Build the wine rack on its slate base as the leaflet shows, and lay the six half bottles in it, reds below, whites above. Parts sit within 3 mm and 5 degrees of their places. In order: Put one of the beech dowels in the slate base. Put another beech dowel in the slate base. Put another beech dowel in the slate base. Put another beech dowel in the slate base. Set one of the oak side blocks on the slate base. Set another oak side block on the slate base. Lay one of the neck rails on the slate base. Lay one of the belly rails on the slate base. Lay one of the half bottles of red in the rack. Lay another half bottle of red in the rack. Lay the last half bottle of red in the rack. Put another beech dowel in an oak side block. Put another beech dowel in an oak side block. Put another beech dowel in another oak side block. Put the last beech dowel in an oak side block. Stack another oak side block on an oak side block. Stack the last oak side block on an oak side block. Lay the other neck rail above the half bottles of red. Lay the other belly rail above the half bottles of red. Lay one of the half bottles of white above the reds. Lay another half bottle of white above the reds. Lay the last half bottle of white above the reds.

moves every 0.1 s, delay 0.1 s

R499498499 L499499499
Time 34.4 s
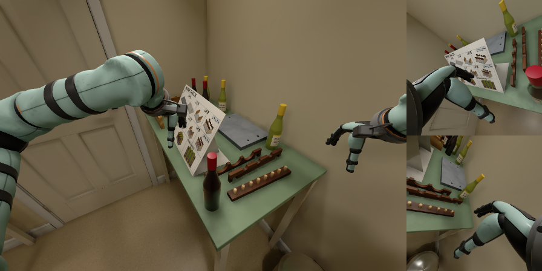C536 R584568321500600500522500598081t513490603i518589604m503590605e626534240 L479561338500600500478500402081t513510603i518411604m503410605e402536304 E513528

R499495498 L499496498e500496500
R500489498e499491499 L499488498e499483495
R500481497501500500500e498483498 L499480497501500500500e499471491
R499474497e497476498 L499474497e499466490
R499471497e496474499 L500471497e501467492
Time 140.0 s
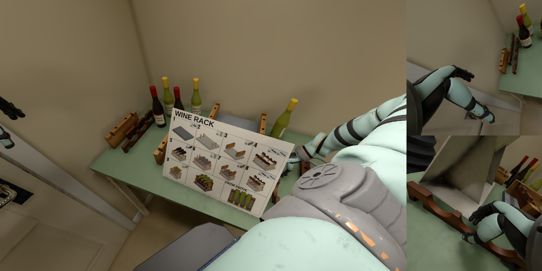C548 R581646327490595472406500534028t513519605i520560606m506560605e609537307 L401558306500600500552500415081t513510603i518411604m503410605e375524221 E468546

hold
R499500499
hold
hold
hold
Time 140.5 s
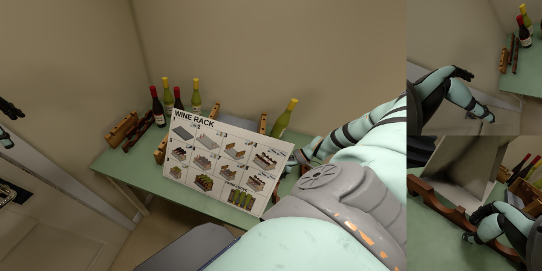C548 R581649327490596472406500534028t513519605i520560606m506560605e609540308 L401558306500600500552500415081t513510603i518411604m503410605e375524222 E468546

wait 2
Rt500506500i500494500m500495500
hold
Rt500506500i500494500m500495500
Rt500505500i500494500m500495500
Rt500505500i500494500m500495500
Rt499505500i500494500m500495500
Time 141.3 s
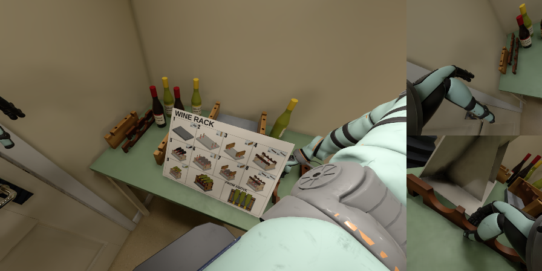C548 R581649327490596472406501534016t513525605i520553606m506554605e609540308 L401558306500600500552500415081t513510603i518411604m503410605e375524222 E468546

Rt499500500i500496500m500495500
Rt500502499i499497499m500499500
Rt501509497i498495498m499497498
Rt501517495i498493497m499495497
Rt502520493i498491496m499493496
hold
R500493500500501500500
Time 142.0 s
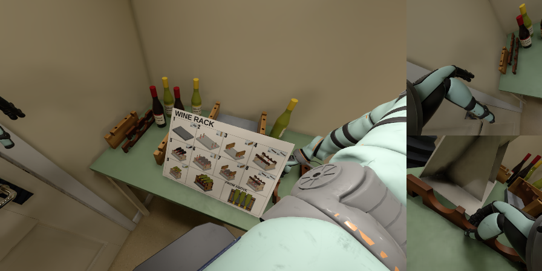C548 R581649327490596472406500534009t513528605i520549606m505550605e609540308 L401558306500600500552500415081t513510603i518411604m503410605e375524222 E468546

R501482503500502500500m500493497
R503473511499504501500t502517494
R505467522498509501500
R507464530498513501500
R508464534498515501500
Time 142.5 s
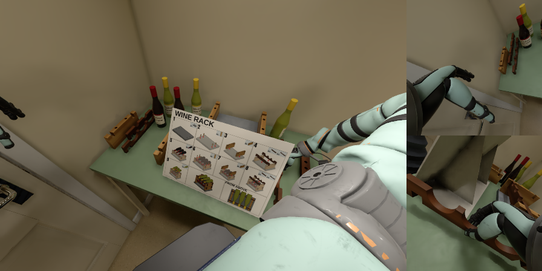C548 R582639333488595472409501541009t513528605i520549605m506550605e609533305 L401558306500600500552500415081t513510603i518411604m503410605e375524221 E468546

R508467534498517501500
R505471533499518501500
R503477529500518500500
R500482525501518499500
R496486521501518499500
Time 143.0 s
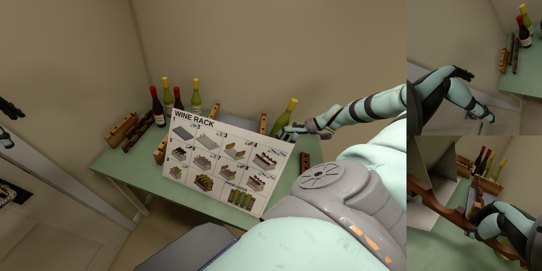C548 R585623351478594474427501568009t513528605i520549605m506550605e608527302 L401558306500600500552500415081t513510603i518411604m503410605e375524221 E468546

R493489518502518499500
R490491516502518499500e502497494
R487493514502518499500
R483494513503518499500
R480496511503518498500
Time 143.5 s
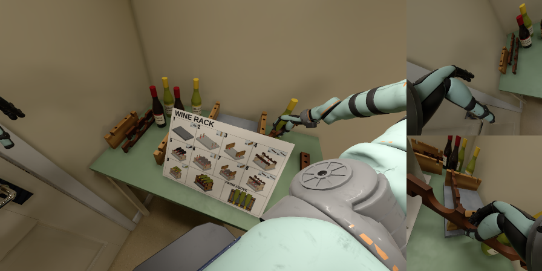C548 R581618362472595485454501589009t513528605i520549605m506550605e609524299 L401558306500600500552500415081t513510603i518411604m503410605e375524221 E468546

R477496511503518499500
R474496512503518499500
R471495515503517499500
R469496518503517500500
R469497522502518500500
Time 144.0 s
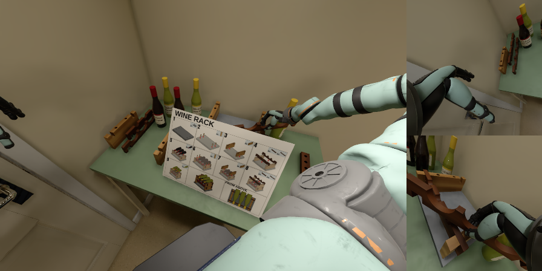C548 R568617371472596499487497599009t513528605i520549605m506550605e607524302 L401558306500600500552500415081t513510603i518411604m503410605e375524222 E468546

R470497528501518500500
R474497536500517500500e497539522
R480498543500515501500e494546523
R487500545499513501500
R492501546499510501500
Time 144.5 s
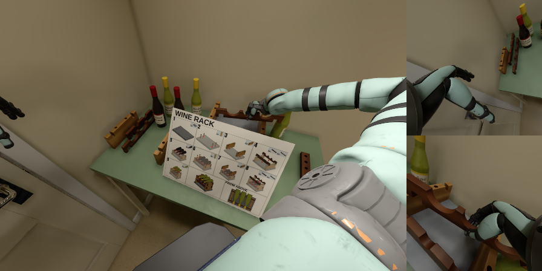C548 R554616389472596509519497598009t513528605i520549605m506550605e605540312 L401557306500600500552500415081t513510603i518411604m503410605e375524221 E468546

R496500541499507501500
R499500534499506500500
R501501525500504500500
R501503515501502500500
R501503507501501500500
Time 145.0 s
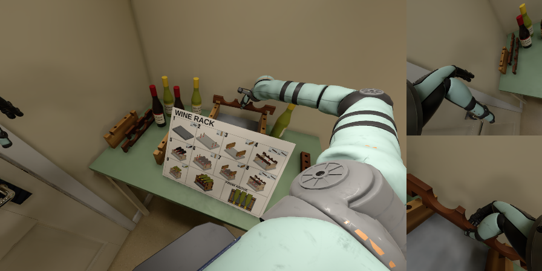C548 R552617409472596508532501595009t513528605i520549605m506550605e597555322 L401557305500600500552500415081t513510603i518411604m503410605e375524221 E468546

R500501502
hold
hold
hold
hold
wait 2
